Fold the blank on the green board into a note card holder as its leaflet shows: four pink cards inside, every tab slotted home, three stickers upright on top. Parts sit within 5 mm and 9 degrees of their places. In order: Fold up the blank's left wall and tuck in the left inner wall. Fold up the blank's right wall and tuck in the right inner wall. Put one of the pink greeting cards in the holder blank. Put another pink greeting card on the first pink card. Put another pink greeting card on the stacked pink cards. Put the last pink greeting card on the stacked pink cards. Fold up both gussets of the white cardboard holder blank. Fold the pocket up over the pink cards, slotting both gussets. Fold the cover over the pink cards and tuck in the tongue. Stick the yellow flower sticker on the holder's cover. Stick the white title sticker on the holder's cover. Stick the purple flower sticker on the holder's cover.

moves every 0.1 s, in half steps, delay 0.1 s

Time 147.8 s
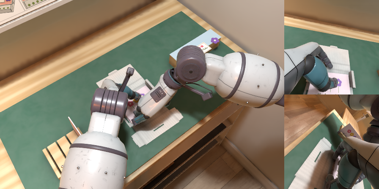C558 R503689351482596520420498440035t521520639i523597641m509554593e639650332 L490685370555576535577471443020t521470653i523413655m508446593e466648220

L490436487501488503500i500501500e485490494
L477430468499474506500t500497500i500503500m500500499
Ri499501501 L466446448499458508500t500499500i500501500m500500499
L454460427501440513500t500498500i500502500
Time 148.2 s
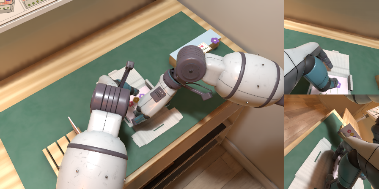C558 R503689351482596520420498440035t521520639i523597641m509554593e639650332 L487674367549577541583473451019t521470653i523414655m508446593e464647218

Rt501499501 L447468413502426516500t500495499i500506499m500500498e530534461
L443472407501420518500t500501500i499500500m500500501e536532472
L442474409501418518500t500497500i500503500m500500499e539530491
L442474413501418518500t500502501i500499501m500500502e540526509
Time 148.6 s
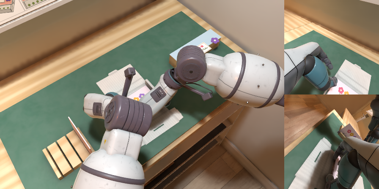C558 R503689351482596520420497440035t521520639i523596641m509554593e639650332 L475666349516579559598482497013t521466652i523418654m508446591e470654209

L443480416499420517500t500500501i500501500m500500501e538522519
L448484429497428516500t501495499i501506499m500500499e532514527
L455494443498440514500t500497500i500503500m500500501e547522527
L464504462498456510500i500501500m500500501e565532522
